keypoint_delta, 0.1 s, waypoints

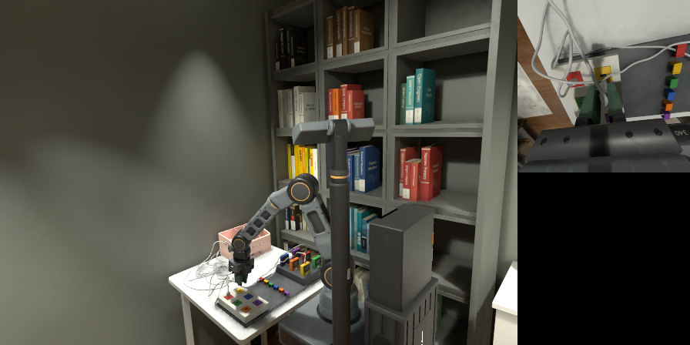R -116 660 1130, -11 99 12, 75 0 66, 15. Base. Camera 762, -1 18 98, 100 6 0

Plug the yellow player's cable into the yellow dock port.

R503504504501499498487501486 B500500500
